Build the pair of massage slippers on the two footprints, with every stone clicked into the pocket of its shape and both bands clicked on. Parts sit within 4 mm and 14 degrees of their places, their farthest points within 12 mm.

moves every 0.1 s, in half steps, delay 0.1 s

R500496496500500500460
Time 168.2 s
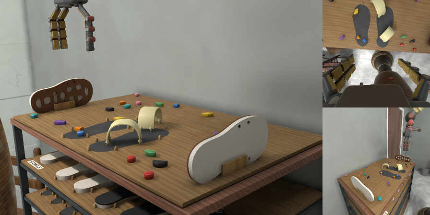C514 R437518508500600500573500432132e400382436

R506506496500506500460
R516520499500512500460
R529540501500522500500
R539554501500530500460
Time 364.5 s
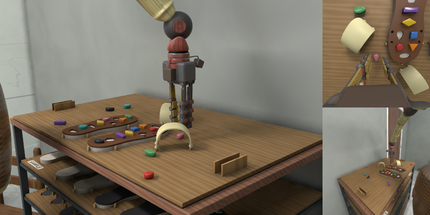C514 R509573521500600500433500575033e430434513

R496496498500502500500
hold
hold
R497506501500504500500
R497516501500508500500
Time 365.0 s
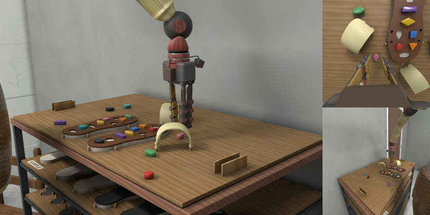C514 R509573521500600500435500576033e430434513

R496522500500508500500
R498520499501506498480
R498516499501504498500
R496512500
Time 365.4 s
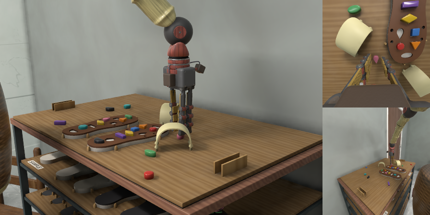C514 R509577521500600500438500579033e431437513

R496506500
hold
hold
R498494499500500500485
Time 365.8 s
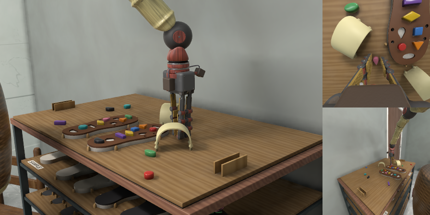C514 R509580521500600500439500579024e432439513

hold
R498492499
R497470501
R488446501
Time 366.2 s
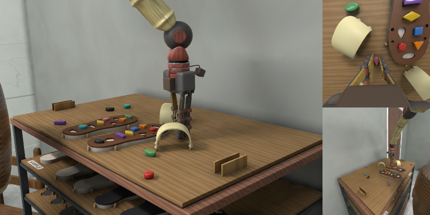C514 R509579521500600500439500579018e432438513

R454442504500498500500
R411460506500494500500
R389482508500494500500
R389496508499494502500
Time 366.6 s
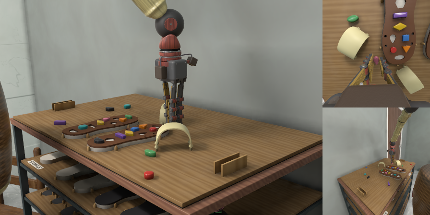C514 R500570521501600500438500578018e425428513

R410510507
R435516506
R463514502501498503500
R482508500
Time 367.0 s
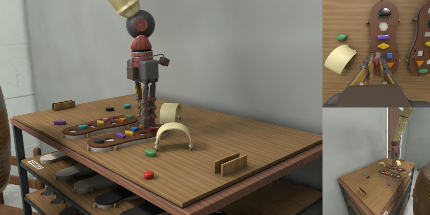C514 R482572523501600500436500576018e417421514

hold
hold
hold
R496500500
R496508500
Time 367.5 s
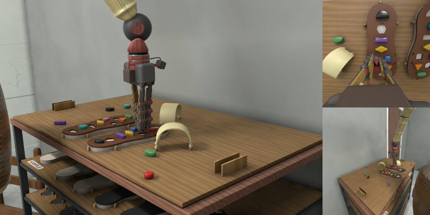C514 R480573523500600500435500576018e416421514

R498512499
R498512499
R498514499499500497500
R497514501
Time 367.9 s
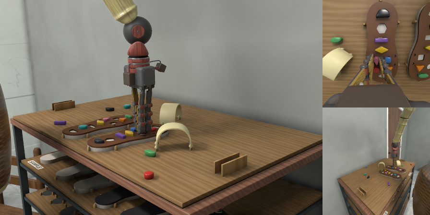C514 R480576523499600500435499576018e418423514

R496502503
R496488503
R497486501
R497486501
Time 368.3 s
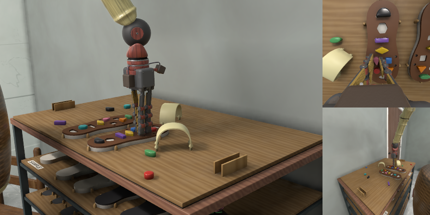C514 R480576523501600500435501576018e418423514

hold
hold
hold
hold
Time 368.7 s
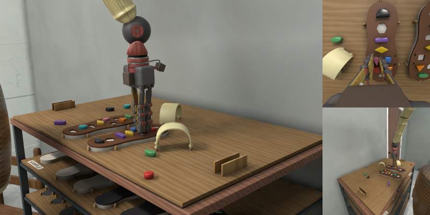C514 R480575523501600500435500576018e417422514

R498490499
R496484500
R496484500
hold
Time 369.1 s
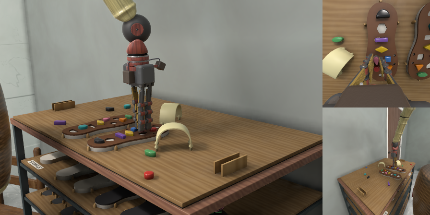C514 R480574523501600500435500576018e416421514

hold
hold
R498500499500512500500
R498504499500520500500
R498508499500516500500
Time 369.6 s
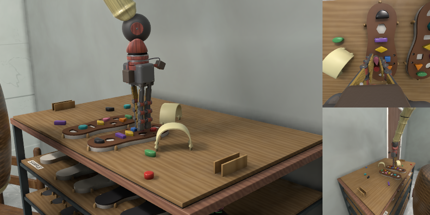C514 R480574523500600500437500578018e416421514

R497510501
R497510501
R497510501
R498510499
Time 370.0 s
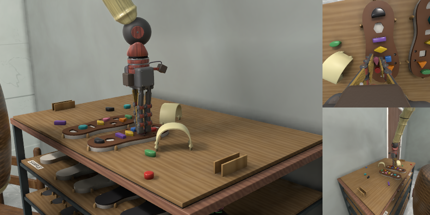C514 R480576523500600500443500582018e418423514

R496508500
R496498500
R496486500
R496482500
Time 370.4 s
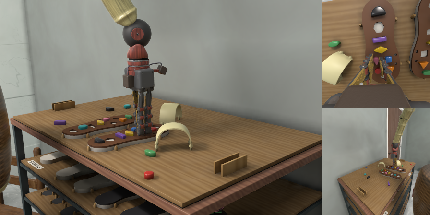C514 R480577523501600500443500582018e418424514

hold
R496490500
hold
hold
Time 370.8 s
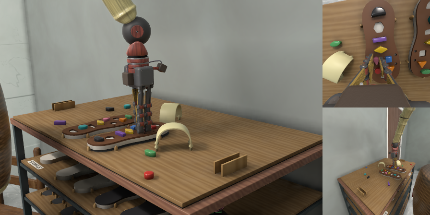C514 R480575523501600500443501582018e417422514

hold
R498502499502500501510
R496510500500500500506
R496508500
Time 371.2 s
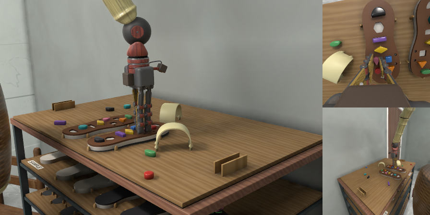C514 R480576523500600500443500582018e417423514

R497500501500500500500
hold
hold
hold
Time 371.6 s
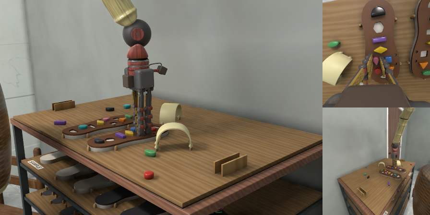C514 R480577523500600500443500582024e418424514

hold
R497474496
R497452488
R503442457500498500500
R503452421500496500511
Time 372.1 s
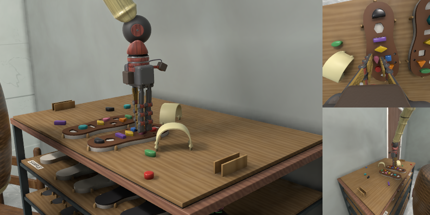C514 R480573522501600500443500582024e416421514

R509462400500496500500
R511468394500496500500
R512478393500496500500
R510486392497494501500
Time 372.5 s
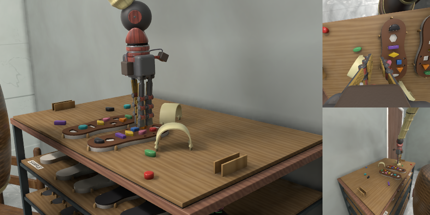C514 R482565504501600501441500581024e413416504

R508500393
R509512393498496499500
R508522393500496500500
R509522393498494499500
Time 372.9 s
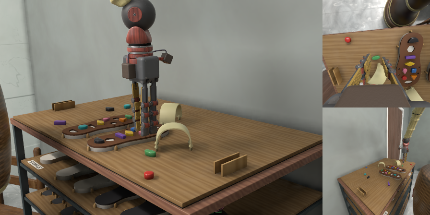C514 R484565482500600500438500579035e415418492

R508520397
R509520404498496499500
R505516420498496499500
R505512440
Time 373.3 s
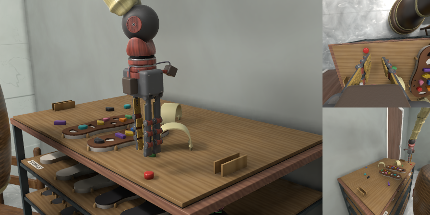C514 R487570460500600501436499577035e418425480

R501506467
R498502486
R497498496
hold
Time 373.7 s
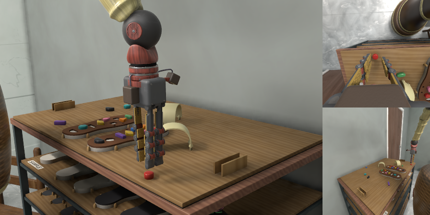C514 R488573452500600500435500576035e419428476

hold
hold
R497512501500498500500
R497528501500496500481
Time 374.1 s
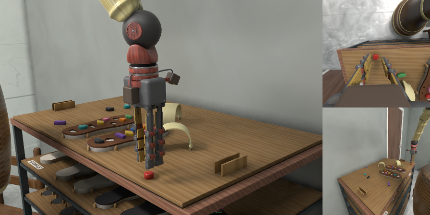C514 R488573452500600500435500576035e419428476

R496534500
R498524499
R496510500
R496500500
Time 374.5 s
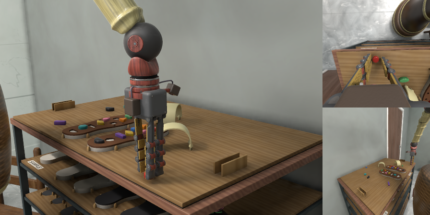C514 R488579452500600500433500575029e422432475

hold
R497496501500500500490
hold
R497492501
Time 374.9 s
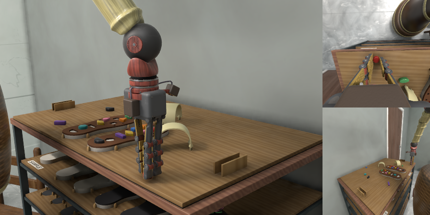C514 R488579452500600500433500575021e422432475

R497472501
R494450508501496498500
R486446542501490498500
R475458579500484500500
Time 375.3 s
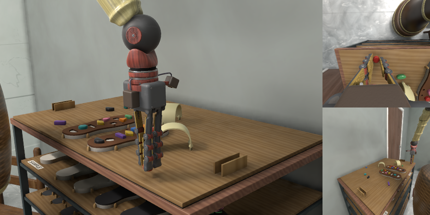C514 R487573453501600500432500573021e420429476

R468474602499480502500
R468480607499480502500
R467484609502480501500
R468484607502480501500
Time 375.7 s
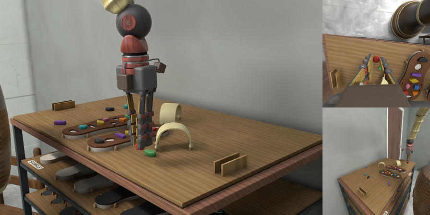C514 R481568474500600499423501564021e415420487

R466486606502480501500
R465490608502480501500
R467490609502480501500
R467492609502480501500
